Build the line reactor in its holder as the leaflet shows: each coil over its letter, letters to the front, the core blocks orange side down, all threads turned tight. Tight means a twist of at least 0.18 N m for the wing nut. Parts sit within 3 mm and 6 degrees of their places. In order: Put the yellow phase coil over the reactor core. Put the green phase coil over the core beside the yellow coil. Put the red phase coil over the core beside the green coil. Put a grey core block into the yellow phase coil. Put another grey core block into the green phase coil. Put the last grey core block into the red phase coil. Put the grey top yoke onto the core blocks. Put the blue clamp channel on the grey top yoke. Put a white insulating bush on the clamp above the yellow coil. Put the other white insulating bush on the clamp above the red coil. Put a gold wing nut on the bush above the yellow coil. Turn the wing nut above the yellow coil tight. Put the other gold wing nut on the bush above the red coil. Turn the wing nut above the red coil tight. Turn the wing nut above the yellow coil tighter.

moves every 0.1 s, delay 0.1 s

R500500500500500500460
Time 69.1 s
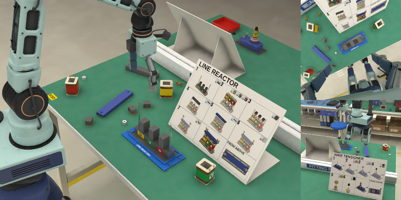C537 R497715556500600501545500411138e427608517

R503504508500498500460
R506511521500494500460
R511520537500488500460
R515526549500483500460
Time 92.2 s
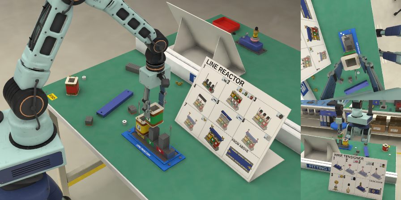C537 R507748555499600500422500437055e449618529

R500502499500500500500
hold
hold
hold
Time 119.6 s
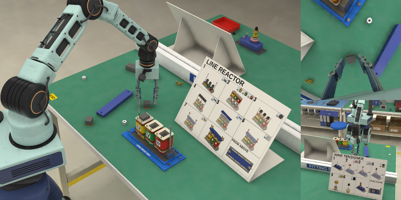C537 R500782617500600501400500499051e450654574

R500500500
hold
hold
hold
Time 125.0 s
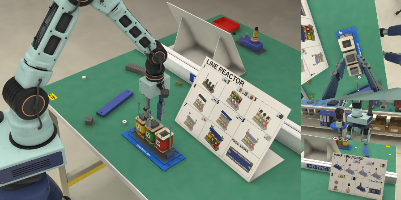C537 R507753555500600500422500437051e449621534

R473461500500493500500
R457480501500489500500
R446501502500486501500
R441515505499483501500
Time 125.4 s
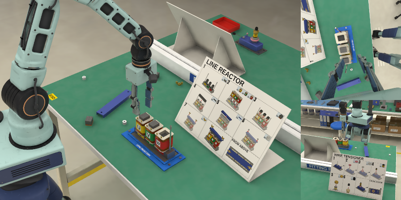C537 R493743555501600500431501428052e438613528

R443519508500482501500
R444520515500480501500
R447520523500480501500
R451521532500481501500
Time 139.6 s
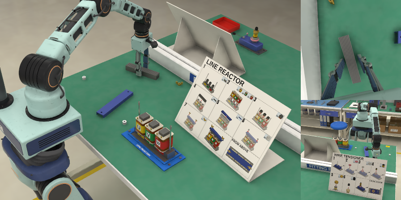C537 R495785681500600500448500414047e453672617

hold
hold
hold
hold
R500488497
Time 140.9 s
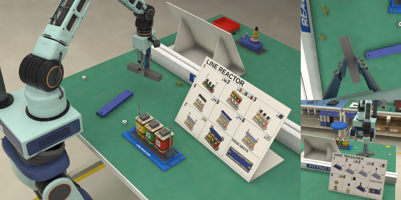C537 R498765648500600501442501419032e452641599

R506475440499506500500
R507475439499506500500
R507475439499506500500
R507475440499506500500
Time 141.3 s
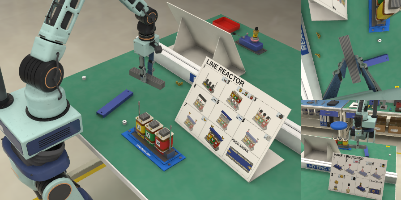C537 R501755621501600501435501424032e450626584

R507475440499506500500
R507475439499506501500
R507476440499506501500
R507476440499505500500
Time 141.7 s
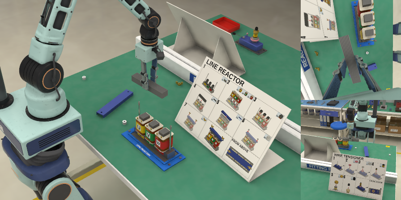C537 R503746595500600501428501430032e446617568

R507476440500505500500
R507476440500505500500
R507480442499504500500
R506491450
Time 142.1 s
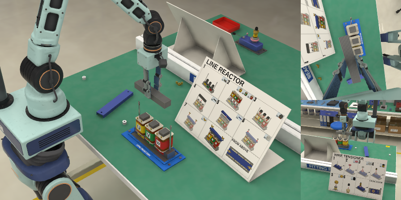C537 R506737569500600501423501436032e440611555

R505502462499501500500
R503510479
R501512494
R500506500
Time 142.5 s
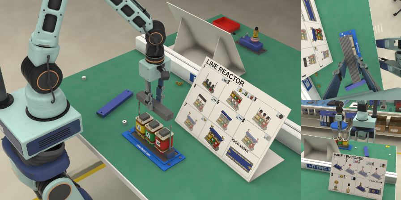C537 R507740555500600500422500437032e441611551

hold
R500496500
hold
hold
hold
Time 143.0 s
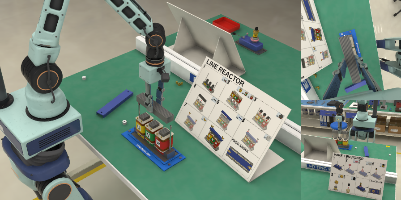C537 R508741555500600500423500437032e443611552

hold
R500498500
R500500500
R499501500
R499501500
R500501500
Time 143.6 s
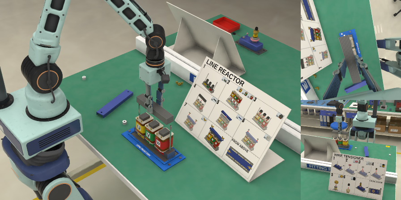C537 R507743555500600500423500437032e444612552

R500502500
R499501500
R499501500
R500500500
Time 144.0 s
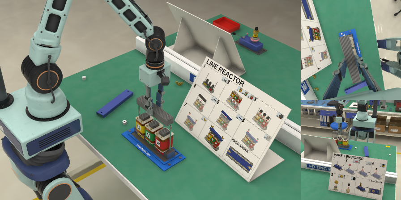C537 R507745555500600500423500437032e446612553

hold
hold
hold
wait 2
R499503500
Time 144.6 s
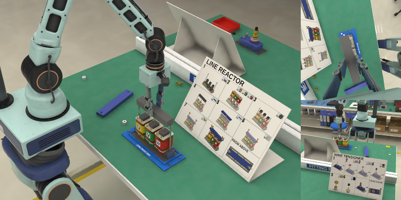C537 R508745555500600500423500437032e446613553

R499509499
R499512499
R500512500
R499511501
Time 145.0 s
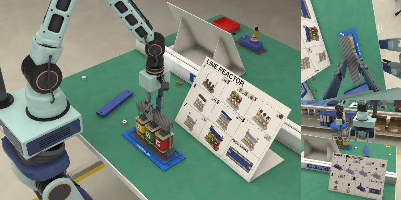C537 R508751555500600500423500437032e449614554

R500509500
R500506499
R500503500
R499500501
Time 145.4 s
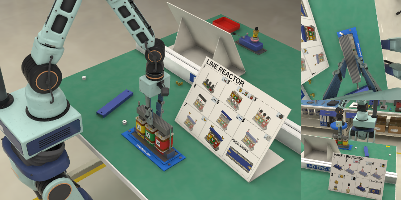C537 R508756555500600500423500437032e453616556

R499502500500500500512
R500501500
hold
hold
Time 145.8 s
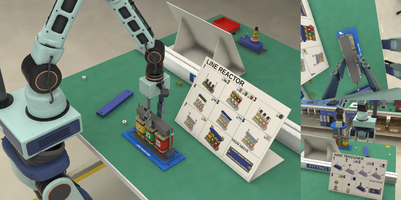C537 R508757555501600500422500437044e454617556

hold
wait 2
R500485500500500500516
R499469501
R494455507500496500500
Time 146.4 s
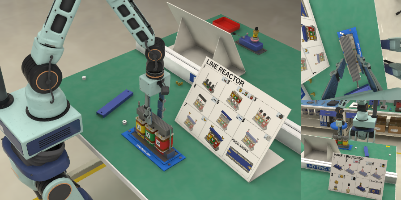C537 R508752555501600500423501437048e452616556

R489451516500490500500
R479465532500479500500
R470487545500468501500
R467502552499461501500
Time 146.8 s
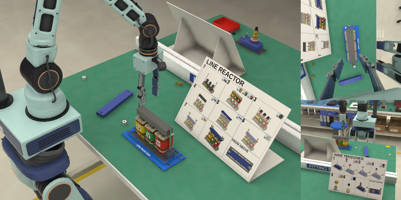C537 R501736565502600501439501420060e436609550

R467508551500458501500
R469510548500457501500
R470511546500457501500
R469511547501457501500
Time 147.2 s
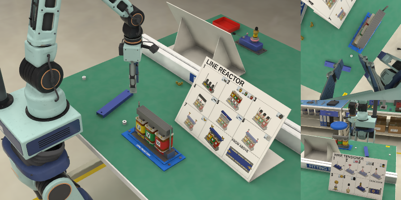C537 R485740590501600499508499400060e433609554

R469512548501458501500
R468515549501459501500
R469522548501461501500
R474535540501468500500
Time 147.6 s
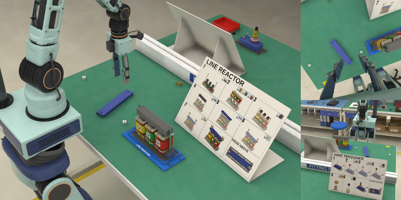C537 R471747611500600500565500424060e436612565

R481548530501476500500
R490553517501487501500
R497549506
R500538500
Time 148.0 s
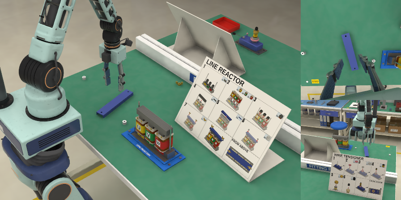C537 R466769620499600499581500441060e445623582

R501528499
R501515499
hold
hold
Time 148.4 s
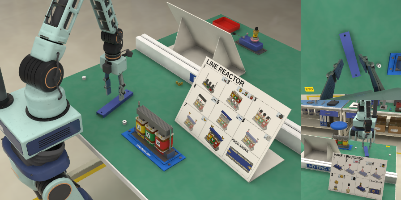C537 R466776620500600500581500441060e448627587

hold
hold
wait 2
R500512501
R500523501
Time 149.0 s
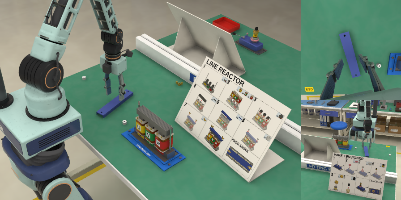C537 R466776620500600500580501441060e448627586

R500524501
R500517500
R500509500
R500503500
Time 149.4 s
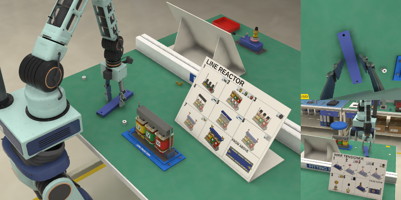C537 R466785620500600500580500441060e451634592

hold
R500500499500500499465
hold
hold
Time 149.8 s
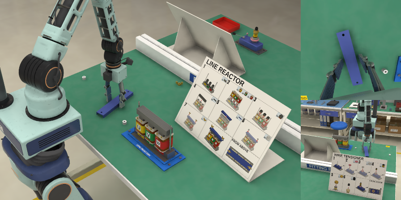C537 R466786620500600500580500441059e451634593

hold
hold
hold
hold
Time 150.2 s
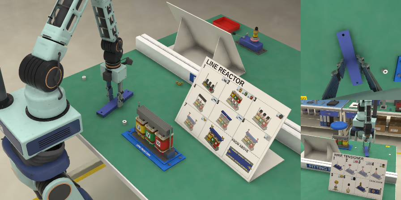C537 R466786620500600500580500441039e451634593

hold
R500486500
R500470500
R500453500
R501441499500502501500
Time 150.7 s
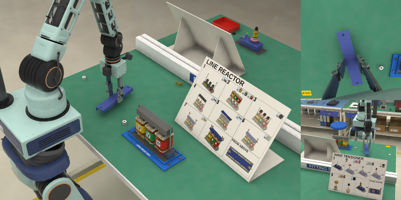C537 R466778620500600500581500441039e448630589

R504434494499509501500
R508436487499519500500
R516446475500530500500
R524456464500538500500
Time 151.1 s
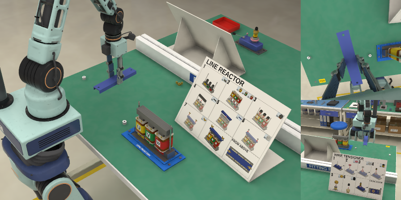C537 R470748614500600500561500421039e435613566

R529473456500542500500
R532485453500544500500
R532491451499544500500
R532491451499544500500
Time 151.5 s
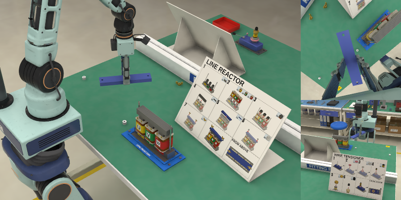C537 R481740596500600501508501400039e432610557

R532492450499544499500
R534492448499543499500
R535492447499540499500
R535494447499536500500
